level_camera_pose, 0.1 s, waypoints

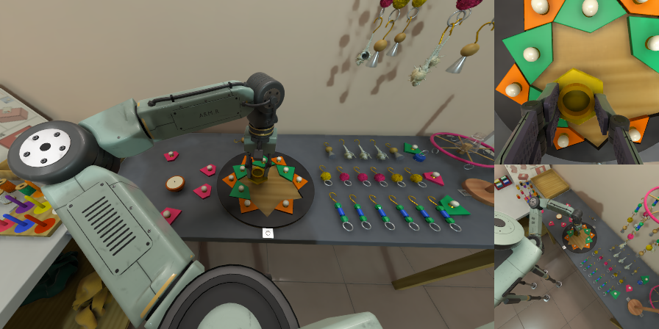R 35 387 365, -1 100 -1, 99 0 -13, 40. Base. Head -13 45. Camera 462, 0 70 71, 100 0 0
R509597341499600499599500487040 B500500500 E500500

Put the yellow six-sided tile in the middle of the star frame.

R513599343500600500598500481031 B499500500 E498498
